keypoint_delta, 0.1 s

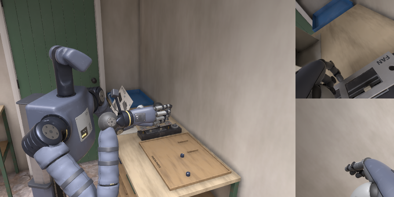R 30 363 877, 37 14 92, 93 -11 -36, 96, tips 15 -12 123, 21 106 124, 4 106 125, -13 107 122, -28 104 102. L 69 792 1552, 11 99 4, 38 -1 -92, 32, tips 16 -15 112, 16 -79 113, 6 -45 63, -10 -42 56, -22 -42 51. Base. Camera 871, 0 35 94, 100 0 0

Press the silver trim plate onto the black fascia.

R500500500 L500500500495500514506499486t501485497i502513496m500501501r500500500l500500500 B500500500
